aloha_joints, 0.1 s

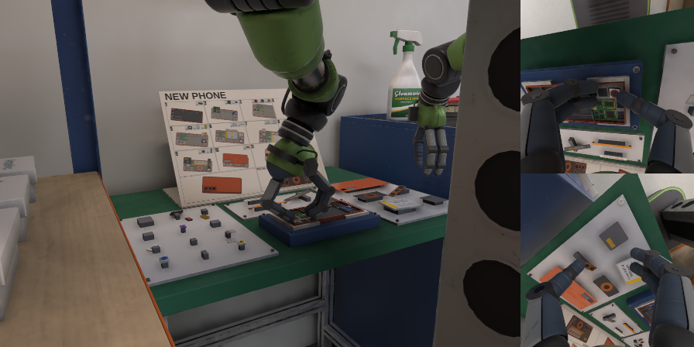R joints 13 -32 109 -17 -40 -153, 297 -292 87, 0 0 -100, -87 50 0, 65, tips 0 -42 146, 12 40 147, -12 40 147. L joints -46 -14 89 -25 -92 -54, 271 62 29, -5 -17 -98, 21 96 -17, 23, tips 0 20 129, 12 -19 131, -12 -19 131. Torso joints 824. Base. Camera -282 428 271, 87 -44 -23, -46 -89 -2
[-0.796, -0.248, 1.554, -0.429, -1.614, -0.948, 0.18, 0.000, 0.020, 0.129, 0.012, -0.019, 0.131, -0.012, -0.019, 0.131, 0.223, -0.557, 1.907, -0.302, -0.694, -2.673, 0.51, 0.000, -0.042, 0.146, 0.012, 0.040, 0.147, -0.012, 0.040, 0.147, 0.824, 0.000, 0.000, 0.000]

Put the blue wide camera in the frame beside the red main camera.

[-0.804, -0.242, 1.549, -0.427, -1.617, -0.940, 0.18, 0.000, 0.020, 0.130, 0.012, -0.019, 0.131, -0.012, -0.019, 0.131, 0.223, -0.557, 1.907, -0.301, -0.694, -2.673, 0.52, 0.000, -0.042, 0.146, 0.012, 0.040, 0.147, -0.012, 0.040, 0.146, 0.824, 0.000, 0.000, 0.000]
